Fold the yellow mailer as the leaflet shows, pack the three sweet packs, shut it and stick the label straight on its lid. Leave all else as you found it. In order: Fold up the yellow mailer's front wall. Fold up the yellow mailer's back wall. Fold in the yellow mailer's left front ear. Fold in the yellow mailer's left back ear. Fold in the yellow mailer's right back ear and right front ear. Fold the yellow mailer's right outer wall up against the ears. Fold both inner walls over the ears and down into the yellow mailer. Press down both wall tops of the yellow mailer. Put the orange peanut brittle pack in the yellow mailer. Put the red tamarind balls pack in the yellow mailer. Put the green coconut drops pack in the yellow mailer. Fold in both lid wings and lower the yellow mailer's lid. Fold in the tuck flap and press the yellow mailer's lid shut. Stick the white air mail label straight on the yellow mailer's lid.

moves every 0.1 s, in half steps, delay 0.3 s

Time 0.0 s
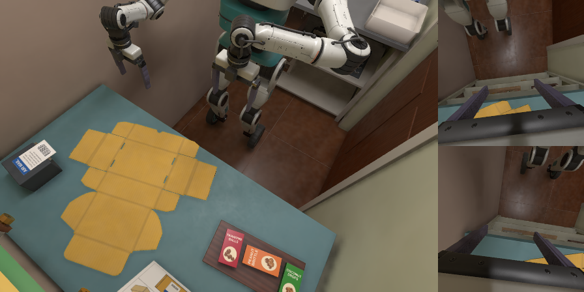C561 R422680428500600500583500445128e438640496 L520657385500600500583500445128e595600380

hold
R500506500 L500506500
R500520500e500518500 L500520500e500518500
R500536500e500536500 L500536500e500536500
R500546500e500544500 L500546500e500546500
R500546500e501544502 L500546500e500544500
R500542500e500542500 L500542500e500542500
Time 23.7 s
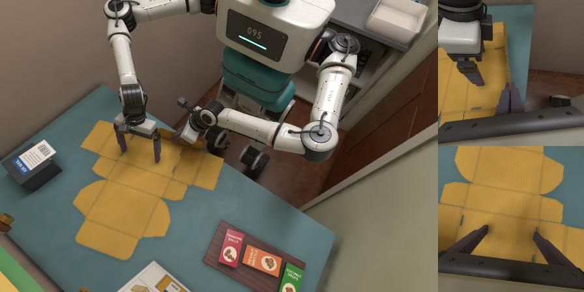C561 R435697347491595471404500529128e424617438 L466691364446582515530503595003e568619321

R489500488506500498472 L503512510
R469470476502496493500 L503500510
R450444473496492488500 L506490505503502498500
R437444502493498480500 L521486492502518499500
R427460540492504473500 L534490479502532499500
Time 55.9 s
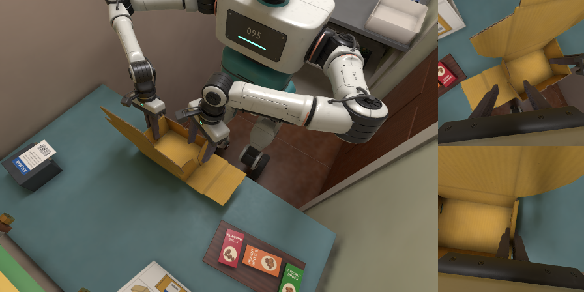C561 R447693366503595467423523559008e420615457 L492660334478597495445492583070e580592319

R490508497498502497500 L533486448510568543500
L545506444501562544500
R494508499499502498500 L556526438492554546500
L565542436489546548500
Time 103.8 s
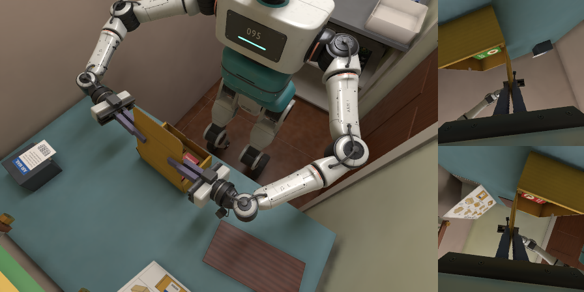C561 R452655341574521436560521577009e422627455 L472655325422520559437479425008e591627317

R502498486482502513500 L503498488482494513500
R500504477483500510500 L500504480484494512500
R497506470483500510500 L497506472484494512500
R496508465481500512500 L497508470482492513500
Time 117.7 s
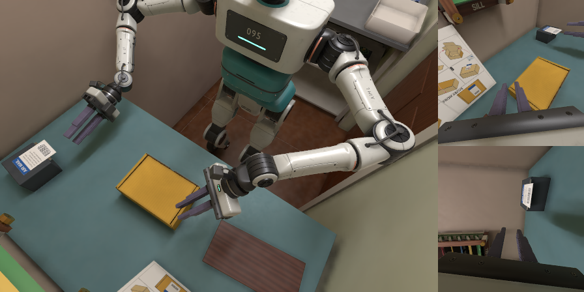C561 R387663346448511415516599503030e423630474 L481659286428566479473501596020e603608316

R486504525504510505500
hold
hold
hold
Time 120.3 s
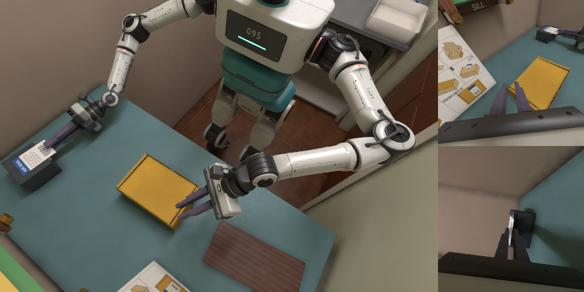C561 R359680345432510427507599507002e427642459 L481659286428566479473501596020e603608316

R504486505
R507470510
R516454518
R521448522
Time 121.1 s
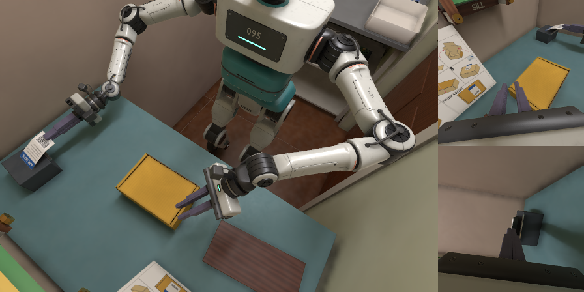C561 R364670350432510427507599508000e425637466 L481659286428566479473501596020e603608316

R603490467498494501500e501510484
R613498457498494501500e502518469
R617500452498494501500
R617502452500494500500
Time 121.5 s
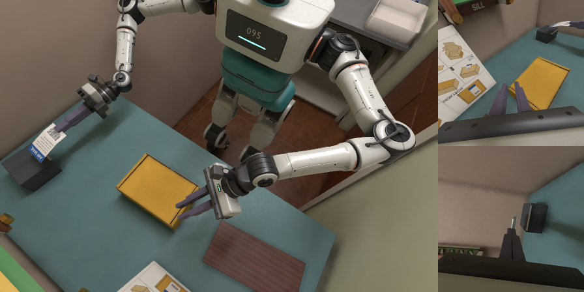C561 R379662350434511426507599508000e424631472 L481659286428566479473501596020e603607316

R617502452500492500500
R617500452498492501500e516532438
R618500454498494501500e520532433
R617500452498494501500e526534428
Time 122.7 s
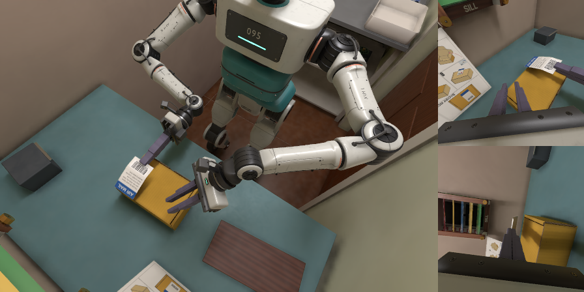C561 R451665323443509418505600507000e438651435 L472660291428566479473501596020e596608315

R516506495 L460504523
L474502515
L488500507
hold
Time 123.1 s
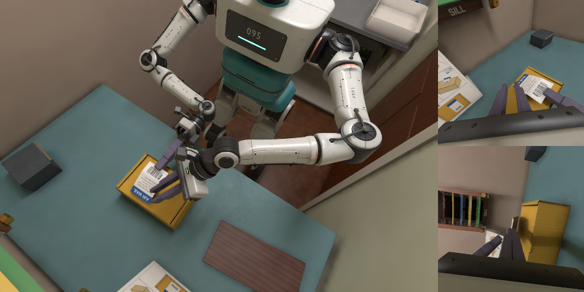C561 R460668321443509418505600507000e445656429 L460661298428566479473501596020e585608316

hold
R505512504 L489510506500502500500
R508524507 L474524512e474506505
R505532506e505508504 L456542521e454514512
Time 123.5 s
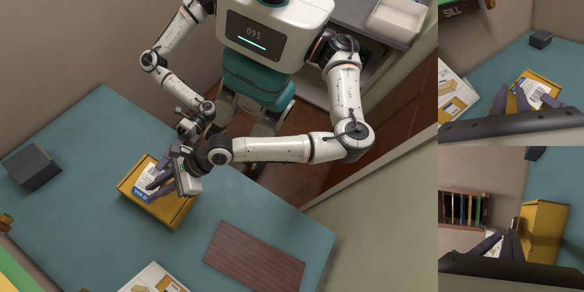C561 R460668321443509418505600507000e445656428 L458661299428566479473501596020e581608317

R501532502e507510502 L448550524
R500520500 L465548516
L486538505
R500500500 L497532500
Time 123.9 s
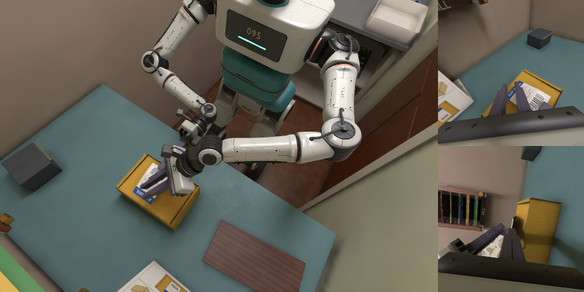C561 R461673322443509418505600507000e446657429 L451668302428566480474501597020e576610318

L500530500
L500518500
hold
hold
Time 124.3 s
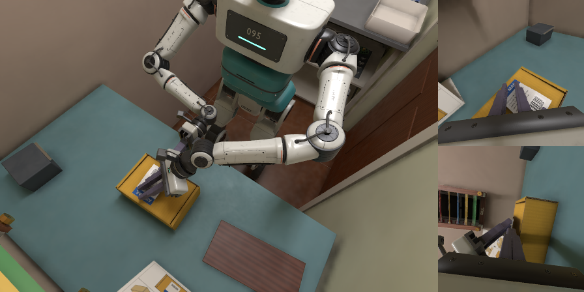C561 R461675322443509418505600507000e447658429 L448676304428566480474501597020e570615320

R500500500500500500510
hold
hold
hold
R501502502
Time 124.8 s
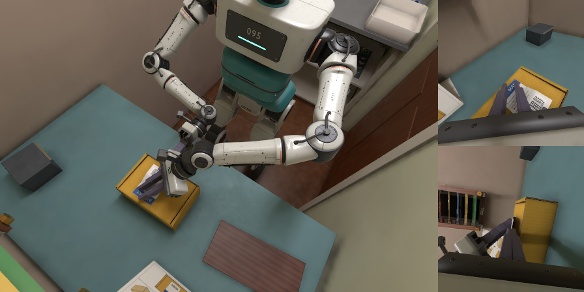C561 R461675322443509418505600508000e447658429 L447676304427565480474501597020e570617320

R510500517
R520496533
R514494542
R495496544 L503508500
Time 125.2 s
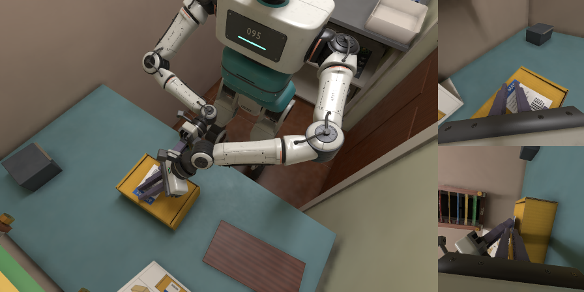C561 R462675323443509418505600507010e447658429 L447676304427565480474502597020e570617320

R466498548 L504494502
R441498552e454474559 L508480507
R430498553502500499500e449466566 L515476524
R432498549e456466568 L524490539
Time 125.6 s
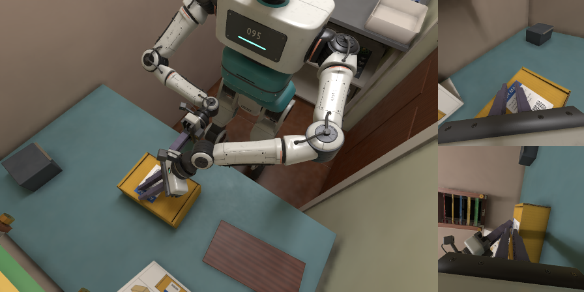C561 R463674332443509418505600508010e445660434 L448676304427565480474501597020e570617320

R448498537e468474554 L522506533
R465498526 L514516522
R482500513 L506526511
L502528503
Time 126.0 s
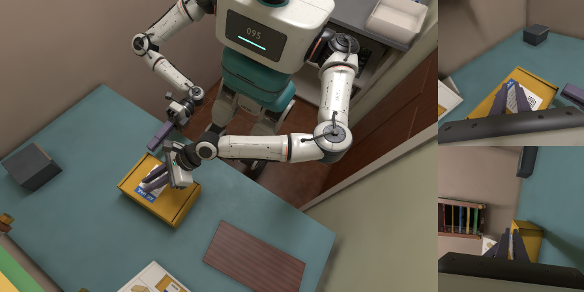C561 R448673343443510418506599509010e435653449 L452673310427566480474501597020e573615319

L500520500
L504514499
L504498499
L505482504
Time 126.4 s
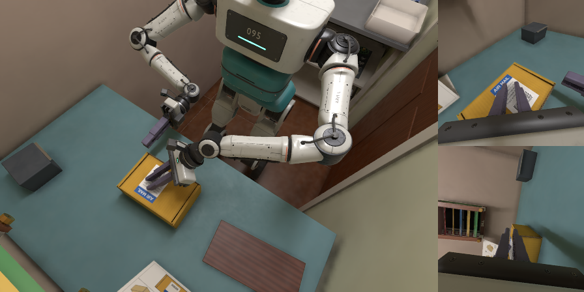C561 R445673346443510418505599508010e432651454 L452677312427565480474501597020e575617319

L513476520e509480496
L523486538
L523502538
L518514527
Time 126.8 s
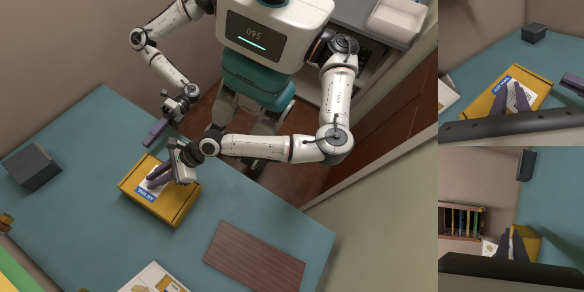C561 R445673345443510418506599509010e432651454 L453674313427566480474501597020e575617318

L508524514
L504530505
L500520500
L503516500
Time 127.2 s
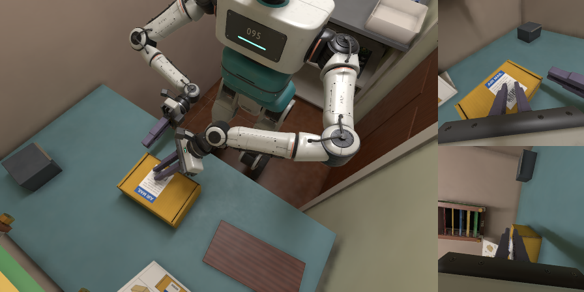C561 R445673346443510418506599508010e432651454 L458676320428566480474501597020e579617318

hold
hold
hold
R487496502502500499540 L502500499
R476492505502500499540 L505482496502498496540
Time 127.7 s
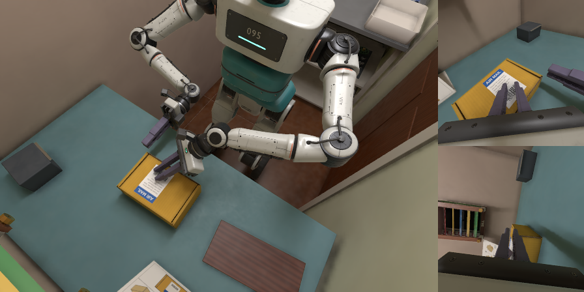C561 R445673346443510418505599508010e432651454 L458677320427565479474502597020e579619318

R472488506500500500540 L516460488e520466493
R475488506500500500540 L535450476e542456489
R475488506500500500540 L554460462
R474490505 L566472451
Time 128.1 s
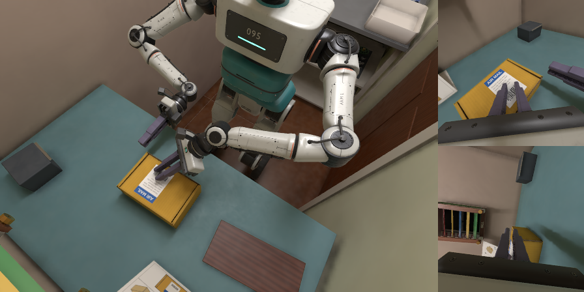C561 R442672346443511418506599509011e431649456 L459675319428566479474501596020e579618318

R482494503 L569476448
L570476450
L568478451e571478504
L564480452e563478508
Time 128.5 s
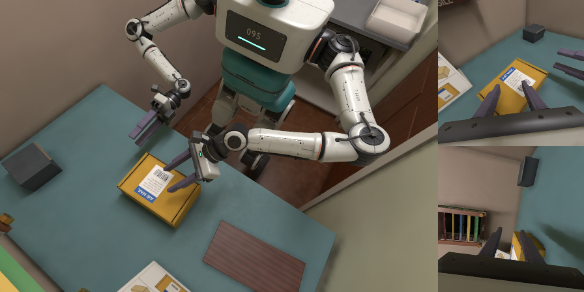C561 R436670348443511418506599509050e429646460 L471666310428566479473501596060e591611315

L548484464e550488507
R500500500 L530492477e529494506
L514496489
hold
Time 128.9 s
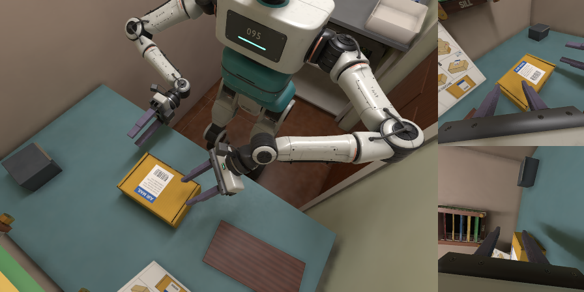C561 R436670348443511418506599509061e429645460 L486662300428566479473501596060e607606316

L500498500500500500500
hold
hold
hold
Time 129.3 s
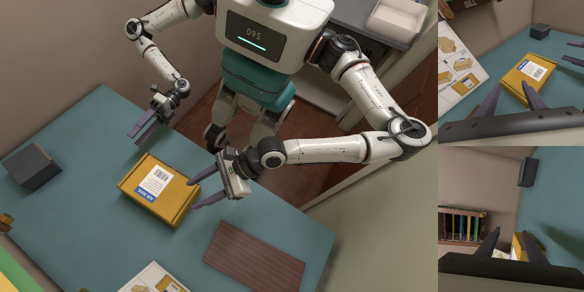C561 R436670348443511418506599509061e429645460 L489661298428566479474501596060e612606317

hold
hold
hold
hold
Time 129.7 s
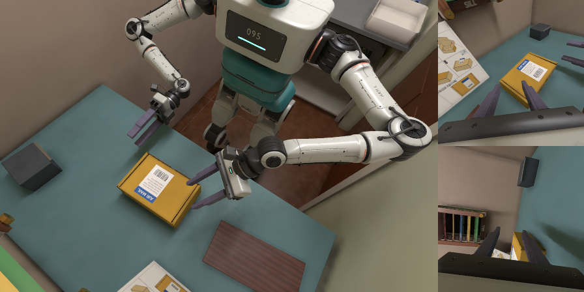C561 R436670348443511418506599509061e429645460 L489660298428566479474501596060e612606317

hold
hold
hold
hold
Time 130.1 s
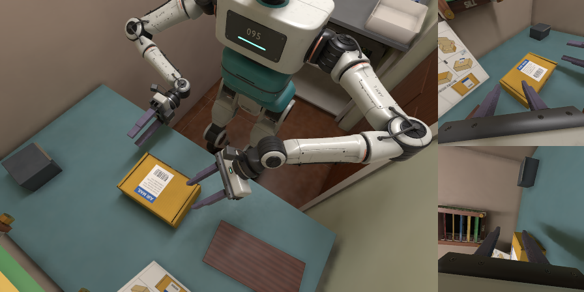C561 R436670348443511418506599509061e429645460 L489660298428566479474501596060e612606317

done
